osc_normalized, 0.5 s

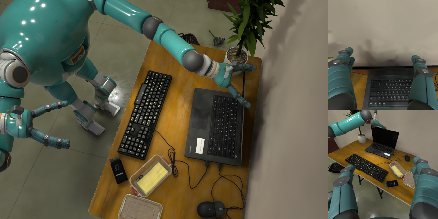R 445 -297 336, 69 62 -38, 71 -69 15, 126, tips 0 -75 146, 12 74 147, -12 74 147. L 871 176 248, 85 33 -42, 33 -94 -7, 126, tips 0 75 146, 12 -74 147, -12 -75 146. Camera 865 -372 1037, -24 35 -91, 85 53 -2

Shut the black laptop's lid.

[0.381, 0.068, -0.323, -0.438, 0.000, 0.215, -1.00, 0.000, 0.000, 0.000, 0.000, 0.000, 0.000, 0.000, 0.000, 0.000, -0.428, -0.168, -0.254, -0.121, 0.311, 0.003, -1.00, 0.000, 0.000, 0.000, 0.000, 0.000, 0.000, 0.000, 0.008, 0.005]
